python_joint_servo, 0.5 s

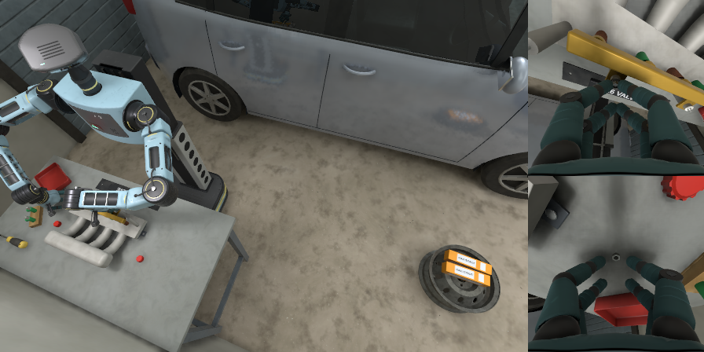R joints 88 48 -119 99 -96 77 -87, 411 -277 841, -19 -22 -96, 76 -65 0, 26, tips 19 -21 132, 19 21 131, -19 21 131, -19 -21 131. L joints 75 37 -86 109 -86 88 6, 364 70 952, -26 -12 -96, 40 -92 0, 5, tips 18 10 131, 19 -11 131, -19 -5 131, -19 7 130. Torso joints 741. Base. Camera 511 877 1950, -42 -21 -88, -34 94 -6
right.servo_j([1.532, 0.833, -2.075, 1.727, -1.669, 1.340, -1.511])
right.gripper.move(0.026)
right.move_thumb(0.019, -0.021, 0.132)
right.move_index(0.019, 0.021, 0.131)
right.move_middle(-0.019, 0.021, 0.131)
right.move_ring(-0.019, -0.021, 0.131)
left.servo_j([1.316, 0.640, -1.493, 1.910, -1.506, 1.535, 0.100])
left.gripper.move(0.005)
left.move_thumb(0.018, 0.010, 0.131)
left.move_index(0.019, -0.011, 0.131)
left.move_middle(-0.019, -0.005, 0.131)
left.move_ring(-0.019, 0.007, 0.130)
torso.move(0.741)
base.move(0.000, 0.000, 0.000)

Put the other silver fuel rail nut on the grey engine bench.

right.servo_j([1.528, 0.828, -2.079, 1.722, -1.674, 1.339, -1.507])
right.gripper.move(0.027)
right.move_thumb(0.019, -0.022, 0.132)
right.move_middle(-0.019, 0.022, 0.131)
right.move_ring(-0.019, -0.022, 0.131)
left.servo_j([1.264, 0.807, -1.478, 2.143, -1.778, 1.282, 1.429])
left.gripper.move(0.000)
left.move_thumb(0.019, -0.001, 0.126)
left.move_index(0.019, 0.004, 0.124)
left.move_middle(-0.019, 0.009, 0.124)
left.move_ring(-0.019, -0.006, 0.124)
